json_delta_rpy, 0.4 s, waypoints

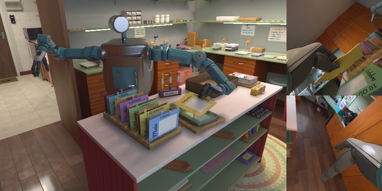R 432 -477 1049, 0 0 -100, 100 0 0, 96, tips 15 -12 123, 21 106 124, 4 106 125. L 461 532 930, 57 -64 -52, -34 39 -86, 0, tips 16 -39 124, 21 -53 126, 4 -52 125. Base. Camera 1562 395 1385, -91 -17 -38, -17 99 -3

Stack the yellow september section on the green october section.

{"right": {"position": {"x": -0.1, "y": 0.0, "z": 0.0}}, "left": {"position": {"x": -3.3, "y": 4.2, "z": -9.9}, "rotation": {"roll": 1.4, "pitch": 1.6, "yaw": -0.1}, "thumb": {"thumb_x": 0.8, "thumb_y": -10.0, "thumb_z": -3.3}, "index": {"index_x": -1.0, "index_y": 7.2, "index_z": -3.0}, "middle": {"middle_x": 0.6, "middle_y": 3.8, "middle_z": -1.8}}}
